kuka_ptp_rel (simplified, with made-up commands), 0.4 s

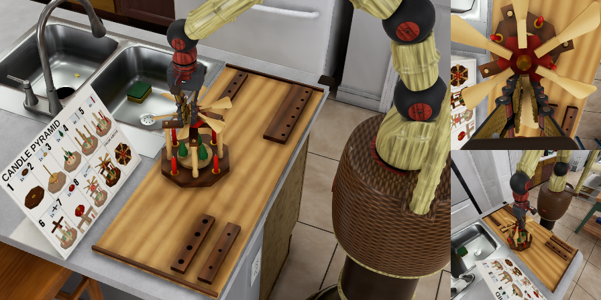R joints -6 18 30 84 0 48 89, 633 68 234, -1 0 -100, -99 -12 1, 12. Torso joints 424. Base. Camera 94 1247 1385, 24 -67 -70, -94 -34 0

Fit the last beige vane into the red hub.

PTP_REL {A1 0.44, A2 -0.27, A3 0.15, A4 0.25, A5 1.26, A6 -0.61, A7 -0.85}
GRIP(26.9)
